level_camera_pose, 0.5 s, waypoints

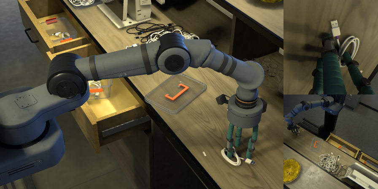R 278 1043 1015, 0 100 0, -7 0 -100, 53. Base. Camera 1235, -2 62 78, 100 3 0
R570761504500600500493500400053 B500500500

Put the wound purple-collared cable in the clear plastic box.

R570761504500600499493499400008 B500501500
